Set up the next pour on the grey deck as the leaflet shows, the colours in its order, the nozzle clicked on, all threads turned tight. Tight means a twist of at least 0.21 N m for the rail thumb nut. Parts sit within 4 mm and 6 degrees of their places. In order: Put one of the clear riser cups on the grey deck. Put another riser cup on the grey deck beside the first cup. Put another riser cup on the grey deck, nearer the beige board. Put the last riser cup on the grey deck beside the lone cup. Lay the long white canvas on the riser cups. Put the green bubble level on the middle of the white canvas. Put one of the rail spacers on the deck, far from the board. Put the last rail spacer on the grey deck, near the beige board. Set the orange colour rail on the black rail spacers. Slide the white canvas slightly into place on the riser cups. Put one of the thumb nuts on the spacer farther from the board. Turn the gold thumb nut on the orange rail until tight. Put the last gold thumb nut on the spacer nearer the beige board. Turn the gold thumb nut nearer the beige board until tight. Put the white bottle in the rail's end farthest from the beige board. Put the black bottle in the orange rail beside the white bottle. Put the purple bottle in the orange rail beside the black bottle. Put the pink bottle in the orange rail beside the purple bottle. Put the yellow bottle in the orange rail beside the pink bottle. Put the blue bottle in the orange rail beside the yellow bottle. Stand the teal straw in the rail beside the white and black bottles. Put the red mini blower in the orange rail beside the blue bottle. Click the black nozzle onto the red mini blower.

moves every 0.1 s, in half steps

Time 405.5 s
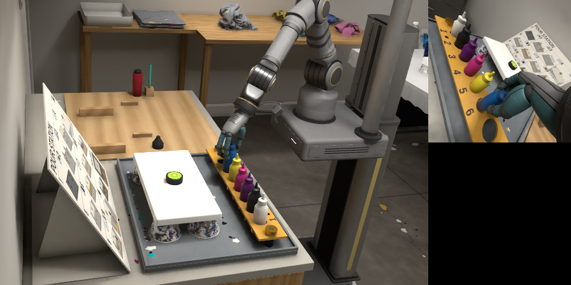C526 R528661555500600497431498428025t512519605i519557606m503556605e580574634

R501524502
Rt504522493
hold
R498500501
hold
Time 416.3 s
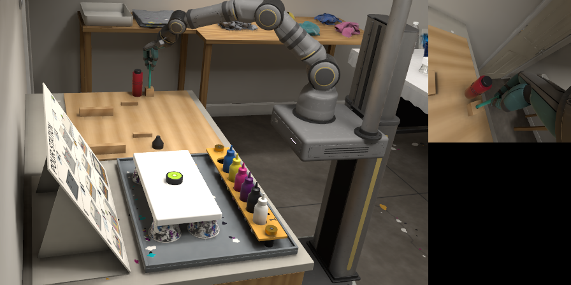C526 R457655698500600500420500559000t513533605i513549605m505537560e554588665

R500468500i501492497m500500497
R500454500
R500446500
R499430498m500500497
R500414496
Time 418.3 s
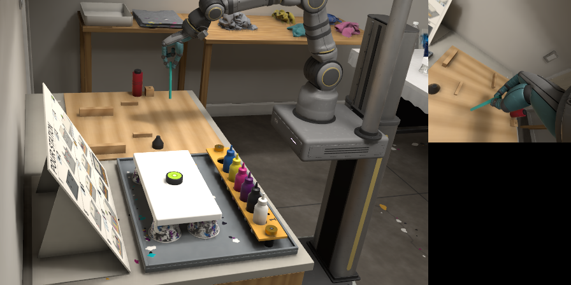C526 R481627626500600500400500508000t513533604i513549605m505538552e581569652

R560492358498470501500
R563492359500470500500
R565492360499470498500
R568492361499470498500
R570492363499470498500
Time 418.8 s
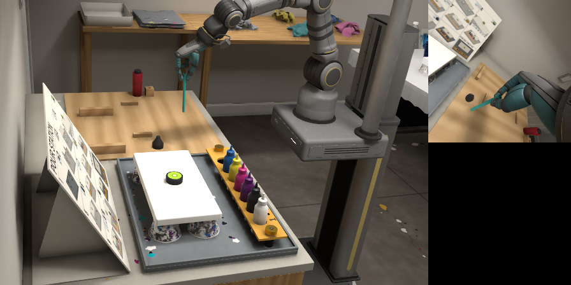C526 R494626599500600500401500488000t513533604i513549605m505538552e584569648

R571492364500470500500
R573492364498470501500
R574492366498468501500
R577492368497468499500
R579492368499468498500
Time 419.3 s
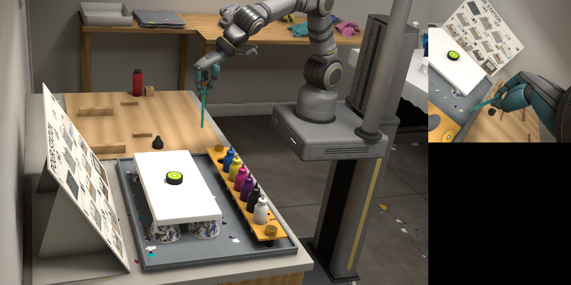C526 R508624572500600500405500468000t513533604i513549605m505538552e584570642

R580492370500468500500
R582492371500468500500
R582492371498468501500
R583490373498468501500
R585492372497466499500
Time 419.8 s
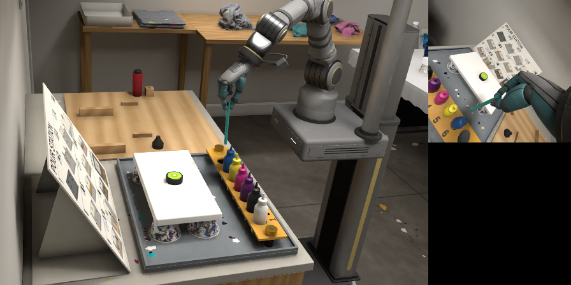C526 R524623547500600501414500449000t513533604i513549605m505538552e582574633

R585490372499466498500
R586492374499466498500
R586492374500466500500
R586494376498464501500
R587512384498464501500
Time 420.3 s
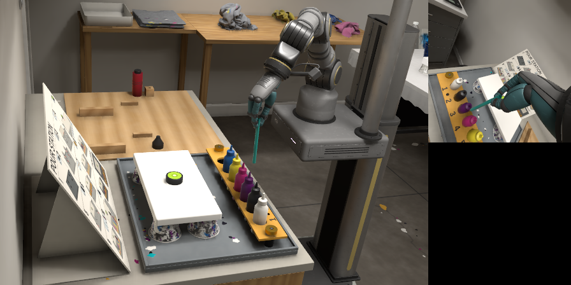C526 R541621522500600501429501430000t513533604i513549605m505538552e581585617

R584534396498466501500
R565572414498474501500
R538600433498482501500
R515610457
R505598479
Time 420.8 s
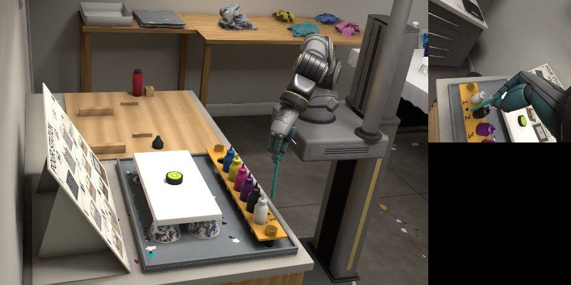C526 R551637507500600501440501420000t513533604i513549605m505538552e584600605

R502566493
R500536500
R499512503
hold
hold
hold
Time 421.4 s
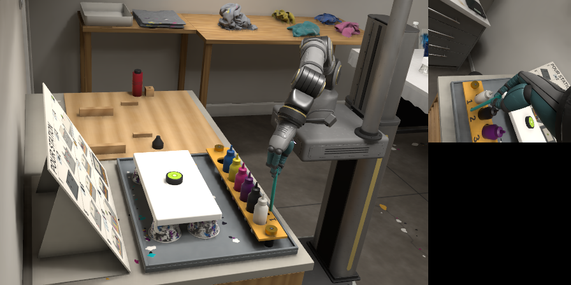C526 R552643506500600500440500420000t513533604i513549605m505538552e583600605

Ri501491497
hold
R497498503
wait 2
R500498504493500505500
R499498509490500506500
R500498511488500507500
hold
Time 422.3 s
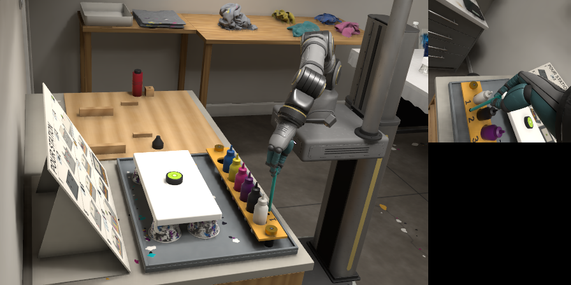C526 R551643507497600496440495420000t513533604i513548605m505538552e583595608

hold
hold
hold
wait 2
R501502502
R501504502
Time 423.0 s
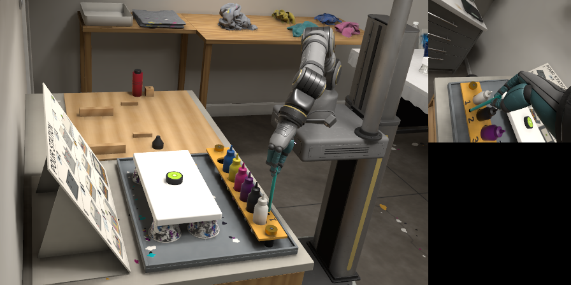C526 R552643507497600495440494420000t513533604i513548605m505538552e584593609

R501508502
R498508501
R496510500
R493510498
R493510498
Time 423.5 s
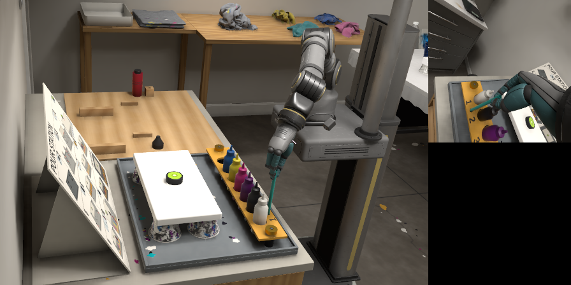C526 R551645507497600495440494420000t513533604i513548605m505538552e584594609

R494510500
R497512503
R500512504
R501514504
R501514504
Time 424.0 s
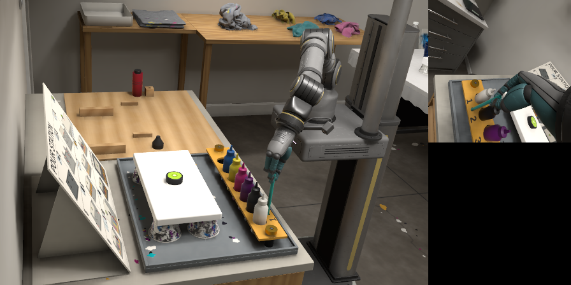C526 R551648507496600495440494420000t513533604i513548605m505538552e583594609

R501514502
R501514502
R501514502
R501516502
R499516503
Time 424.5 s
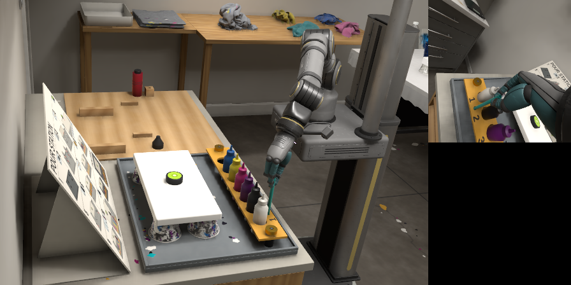C526 R551651507496600495440494420000t513533604i513548605m505538552e583595608

R498514501
R498512501
hold
R499504503
hold
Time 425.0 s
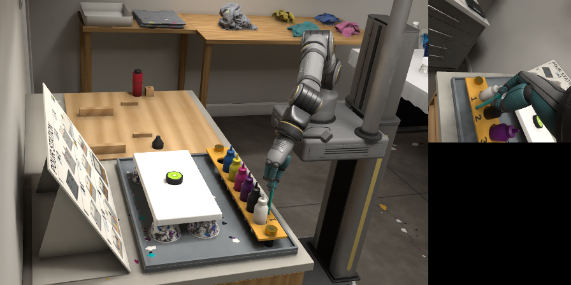C526 R551653507497600495440494420000t513533604i513548605m505538552e583595608

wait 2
Rt500505498i501494498
Rt500501500i500498500
Rt500499500i500501500
Rt500499500i500501500
Rt500498500i500502500
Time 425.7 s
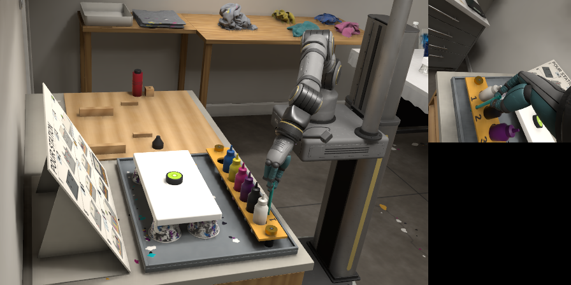C526 R551653507497600495440494420001t513531605i513550605m505538552e583595608

Rt500498500i499503500
Rt500494500i499505500m500500502
Ri500503500m500500503
Rm500499507
Rt500498500m500499504
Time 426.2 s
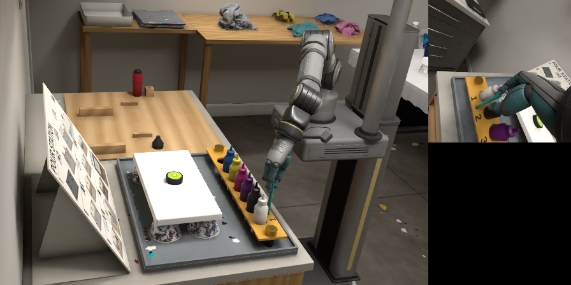C526 R551653507497600495440494420008t513525605i513554605m505537557e583595608

R499494503m500498504
R499474503t500499500m500499503
R499454503m500500504
R498442501m500500502
R498442501m500501502
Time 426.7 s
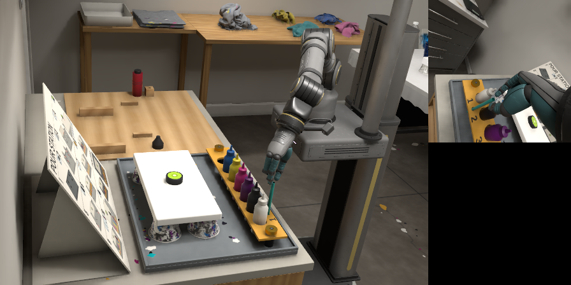C526 R551647507496600495440494420009t513524605i513554605m505536562e584594609

R500460500
hold
hold
R499496503
hold
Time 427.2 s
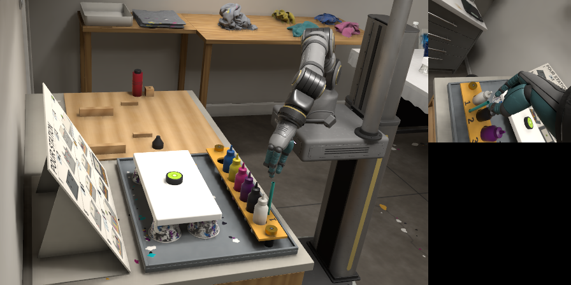C526 R551643507497600495440494420009t513524605i513554605m505537562e584594609

hold
Ri500501500
Rt500495501i500506501m500500504
Rt500485502i500518502m499502518
Rt500474500i501527500m498521536
Rt500472498i502526497m497548536
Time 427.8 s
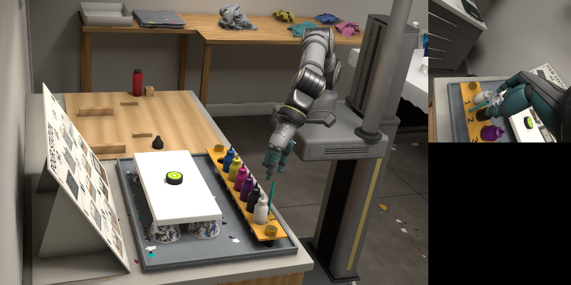C526 R551643507497600495440494420033t512511606i513572607m504540583e584594609

Rt500479497i502517497m499549523
Ri504509498m500529506
Rm501513500
hold
hold
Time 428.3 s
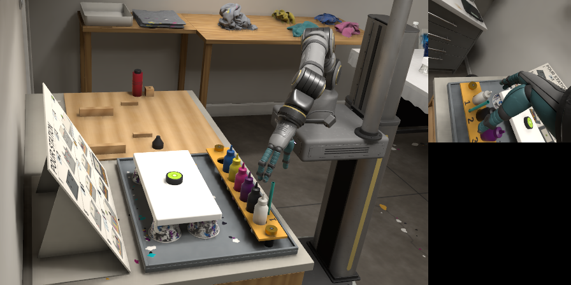C526 R551643507497600495440494420081t512490603i518590604m503588606e584594609

R474498538500508500500t500502501i500497501m500497500e487472527
R450498574502514499500t500508501i500491501m500490499
R425498609502522499500t500511501i500489501m500489500
R417500623501524497500t500511501i500488500m500489500
R413502627501526497500t500509500i500491500m500495500
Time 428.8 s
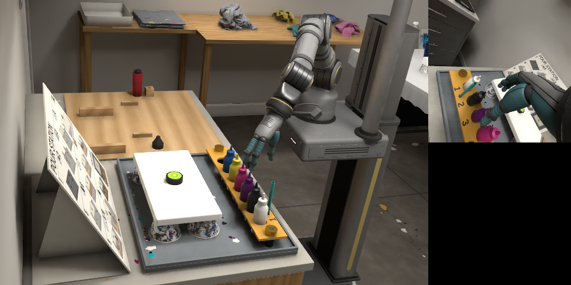C526 R542643520496600495433494426066t512500606i518577605m504577605e581585618

R413502627501524497500t500505499i500495500m500495500
R411502628502524499500t500503498i500497500m500496500
R413502629502524499500t500497500i500497500m500497500
R413502629502524499500t500503501i500494500m500496500
R413502629501524497500t500501500i501500500m499500500
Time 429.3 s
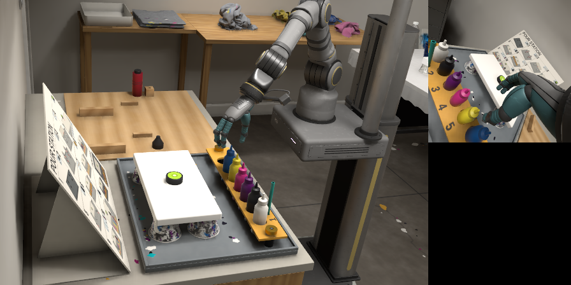C526 R525644544496600496422495438054t512504605i518570605m504571605e581576631

R413502629501524497500t500506500i500499500m500499500
R414502631501524497500t501508499i500498500m500499500
R416502630502524499500t500499500i500502500m501500500
R418502629502524499500t500498500m500501500
R418502631502524499500t500497500m500501500
